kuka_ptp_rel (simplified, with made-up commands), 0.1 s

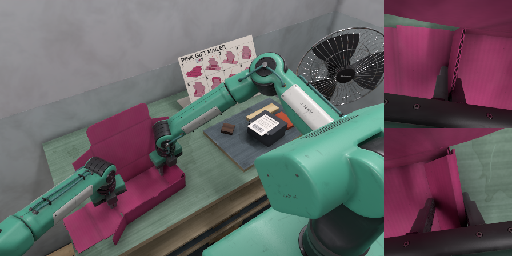R joints 103 6 -127 85 -79 56 -112, 625 2 36, 12 -2 -99, 9 -100 3, 44. L joints 86 44 -105 100 79 -70 60, 605 231 16, 10 0 -99, 2 -100 0, 2. Torso joints 619. Base. Camera 5 256 866, 63 -37 -68, -53 -85 -2

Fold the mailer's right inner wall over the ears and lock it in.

R: PTP_REL {A1 -0.69, A2 0.17, A3 0.37, A4 0.11, A5 -1.90, A6 0.65, A7 1.09}
R: GRIP(19.8)
L: PTP_REL {A1 -0.04, A2 -0.05, A3 -0.02, A4 -0.07, A5 -0.01, A6 0.03, A7 -0.01}
L: GRIP(0.0)
